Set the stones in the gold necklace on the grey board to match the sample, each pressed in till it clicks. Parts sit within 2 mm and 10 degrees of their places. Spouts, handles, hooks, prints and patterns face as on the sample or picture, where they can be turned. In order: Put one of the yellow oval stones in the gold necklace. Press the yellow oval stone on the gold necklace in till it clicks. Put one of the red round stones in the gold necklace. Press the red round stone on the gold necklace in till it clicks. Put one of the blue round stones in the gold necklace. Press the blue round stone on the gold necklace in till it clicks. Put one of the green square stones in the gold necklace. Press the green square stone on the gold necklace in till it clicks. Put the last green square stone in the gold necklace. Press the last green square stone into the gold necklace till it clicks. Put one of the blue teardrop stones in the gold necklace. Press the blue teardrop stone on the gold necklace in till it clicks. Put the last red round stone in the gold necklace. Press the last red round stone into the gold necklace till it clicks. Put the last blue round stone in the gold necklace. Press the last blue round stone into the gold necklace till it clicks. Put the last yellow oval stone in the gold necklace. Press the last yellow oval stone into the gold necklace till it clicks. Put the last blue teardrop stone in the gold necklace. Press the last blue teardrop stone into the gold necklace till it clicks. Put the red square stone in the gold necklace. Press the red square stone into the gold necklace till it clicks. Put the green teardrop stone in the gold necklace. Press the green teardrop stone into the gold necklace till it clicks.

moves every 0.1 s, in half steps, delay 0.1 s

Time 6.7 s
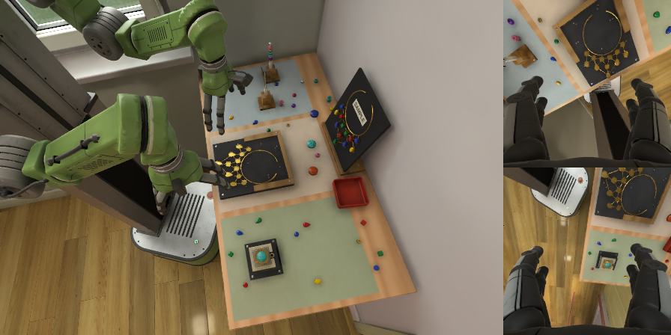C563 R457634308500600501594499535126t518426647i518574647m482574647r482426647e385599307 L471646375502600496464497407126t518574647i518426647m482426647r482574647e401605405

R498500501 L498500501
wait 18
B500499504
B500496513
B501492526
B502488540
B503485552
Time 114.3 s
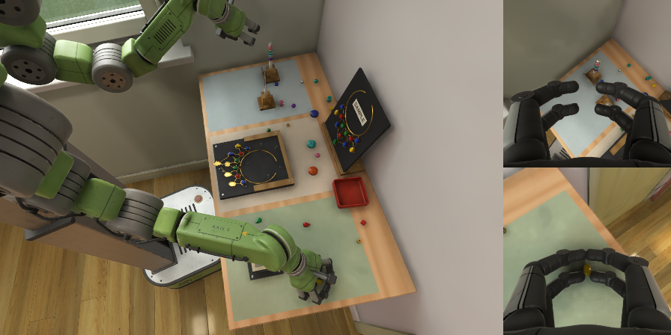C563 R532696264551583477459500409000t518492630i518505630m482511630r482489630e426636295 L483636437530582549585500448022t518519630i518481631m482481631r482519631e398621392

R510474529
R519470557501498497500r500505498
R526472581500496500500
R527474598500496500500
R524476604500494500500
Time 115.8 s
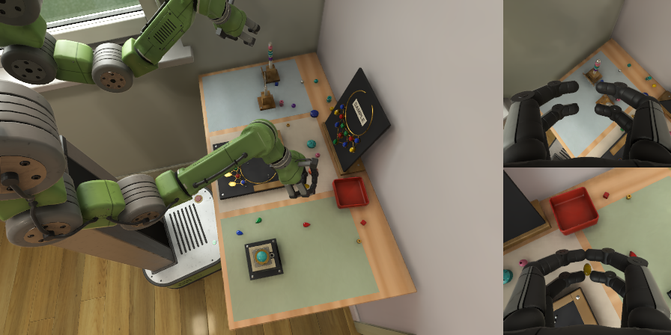C563 R526684331555582484473500404000t518492630i518505630m482511631r482489631e427634302 L483636437530582549585500448022t518519630i518481631m482481631r482519631e398620392

R397498540501492502500
R394500528501492502500
R390504516501494502500
R391506506500494500500
R391508499500494500500
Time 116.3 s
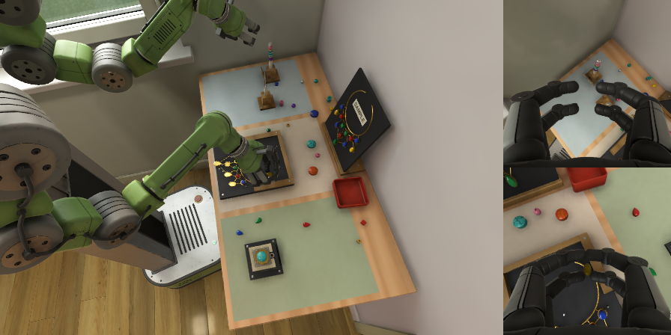C563 R499684340556582488479500402000t518492630i518505630m482511631r482489631e413633292 L483636437530582549585500448022t518519630i518481631m482481631r482519631e398620392

R391510491501494502500e475480430
R405512487e485480435
R420514484e496488445
R443518487e502498460
R466516492500498500500e503502476
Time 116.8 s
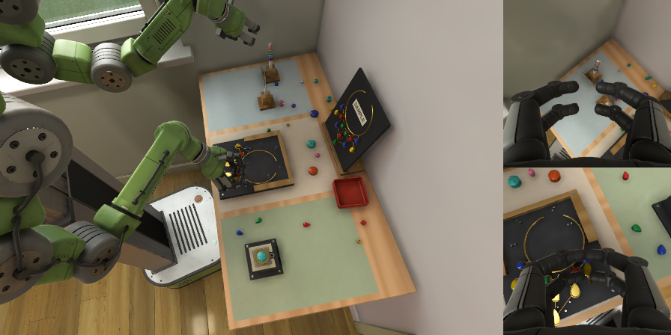C563 R474687338556582490483500402000t518492630i518505630m482511631r482489631e408629275 L483636437530582549585500448022t518519630i518481631m482481631r482519631e398620392

R485510496e502502489
Re501502497
hold
hold
R497506499
R496512498
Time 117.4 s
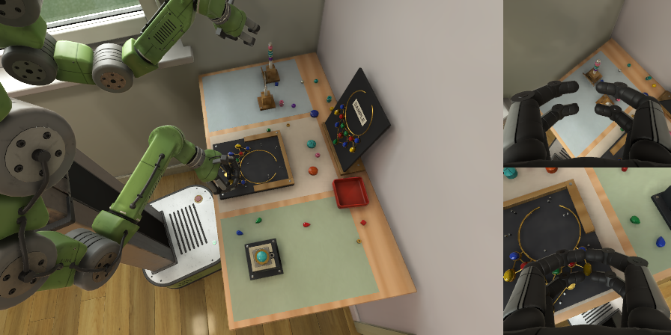C563 R472689337556582491483500401000t518492630i518505630m482511631r482489631e408630272 L483636437530582549585500448022t518519630i518481631m482481631r482519631e398621392

R496514498
R497512499t500501499
R498508501t500499500i500502499m500497499r500503498
R498506501t500495500i500507500m500501499r500499499
Rt500493501i500511501m500504500r500496500
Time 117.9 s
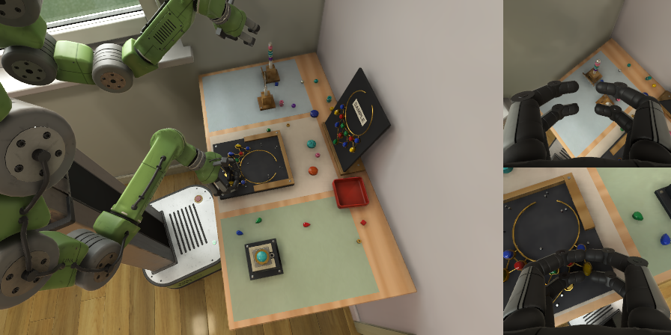C563 R471692337556582491483500401000t518491630i518505630m482511631r482489631e409630272 L483636437530582549585500448022t518519630i518481631m482481631r482519631e398621392

R499500498i500509501
hold
R499498498t500499500
R498492501
R498486501t500501500i500499500
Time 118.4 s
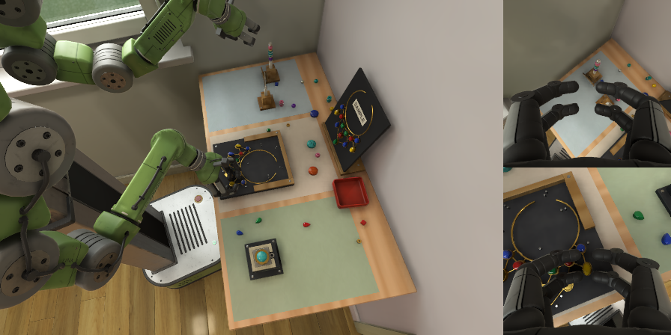C563 R471692337556582491483500401015t518485631i518515631m482515631r482485631e408630272 L483636437530582549585500448022t518519630i518481631m482481631r482519631e398621392

R497486499
R499488498
hold
hold
hold
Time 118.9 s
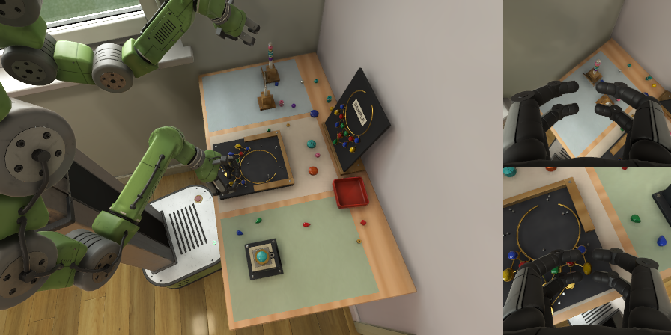C563 R471689337556582491483500401013t518485631i518515631m482515631r482485631e408630272 L483636437530582549585500448022t518519630i518481631m482481631r482519631e398621392

R511498498t500505500i500495500m500495500r500505500
R519498497
R515500497i500495500m500495500r500505500
Rt500504500i500495500m500495500r500506500
R499504498i500495500m500495500r500506500
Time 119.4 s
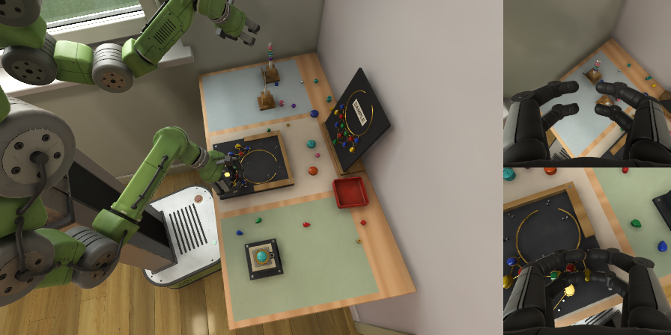C563 R474689337556582491483500401004t518490631i518510631m482510631r482490631e407630273 L483636437530582549585500448022t518519630i518481631m482481631r482519631e398621392

R497510499t500504500i500495500m500495500
R499514498t500500499i500499499m500498499r500502499
R498518497t500504497i500493496m500493496r500507496
R497524495t500502498i500496497m500496498r500504498
R497526495498500501500t500503498i500495497m500494498r500505498
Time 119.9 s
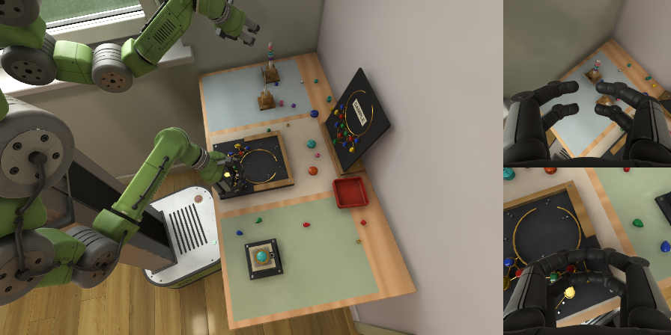C563 R475691337556582491484501401000t518493630i518506631m482507629r482495629e407630273 L483636437530582549585500448022t518519630i518481631m482481631r482519631e398621392

R497526495t500502499i500497498m500496500r500503500
R496526493
R496526493t500501499m500496501r500502501
hold
hold
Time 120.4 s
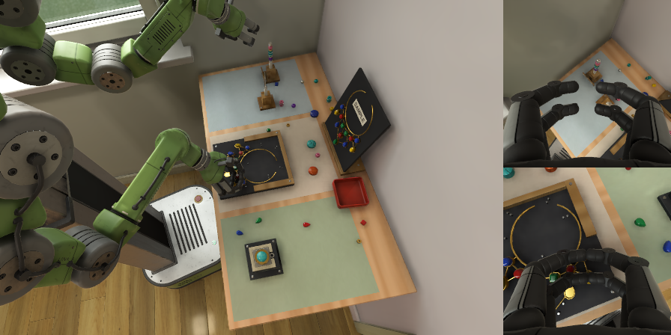C563 R475691337556583492484501401000t518493630i518506630m482508627r482495627e407631273 L483636436530582549585500448022t518519630i518481631m482481631r482519631e398621392

R496506493
R496488491i500498499
R500476478499504498500t500498500i500501500m500501502r500499502
R504466463501508497500t500493501i500508500m500507501r500492501e481492482 Le500496500
R505472432500518500500t500490502i500512501m500511501r500488501
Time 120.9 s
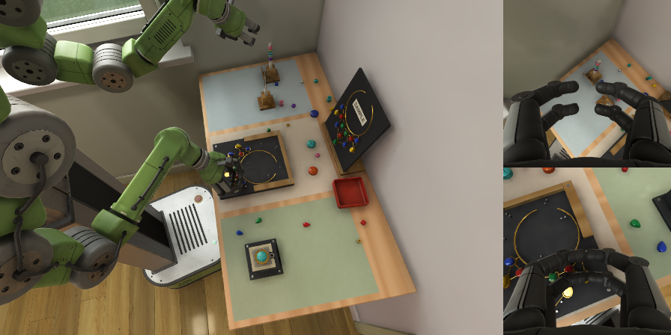C563 R475689335555583491483500401000t518492630i518506630m482507630r482494630e406630272 L483636437530582549585500448022t518519630i518481631m482481631r482519631e398621392

R507482406500524500500t500492500m500510500r500489500
R509492391500528500500i500506500m500506500
R509502388498530501500r500498500
R508510401498528501500
R508516418500522500500
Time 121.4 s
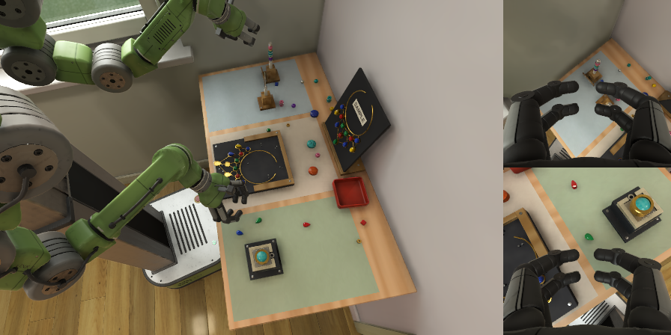C563 R477685311551584480463500407019t518482630i518517631m482518631r482482630e391625269 L483636437530582549585500448022t518519630i518481631m482481631r482519631e398620392

R505520443500514500500
R502522467499508498500m500499500
R500514486
Re497538499
hold
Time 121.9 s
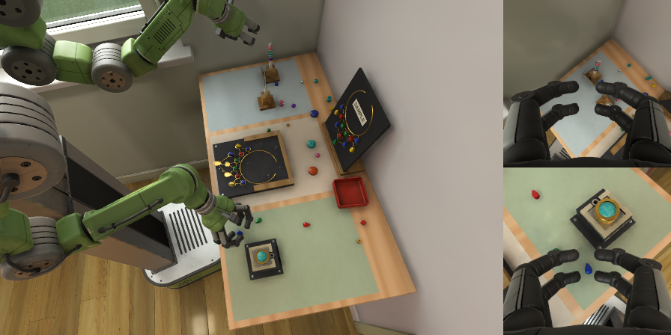C563 R478690298548584474452501412019t518482630i518517630m482517631r482482631e382625276 L483636437530582549585500448022t518519630i518481631m482481631r482519631e398620392

hold
hold
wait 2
R500502500
hold
hold
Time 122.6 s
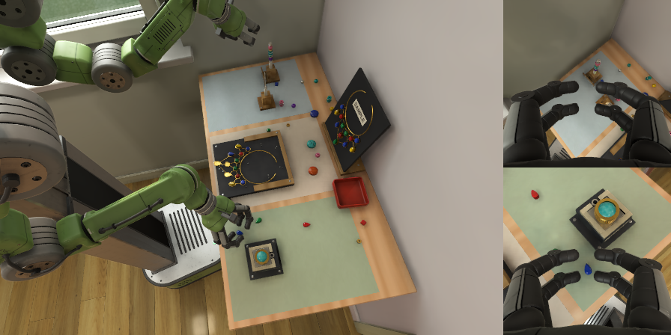C563 R478690298548584474452500412019t518482630i518517630m482517631r482482631e382625276 L483636437530582549585500448022t518519630i518481631m482481631r482519631e398620392

hold
R496512498500502500500
R496524498500504500500
R497526499500504500500
R500520500t500503500i500498500m500497500r500503500
R497516499t500505500i500495500m500495500r500505500
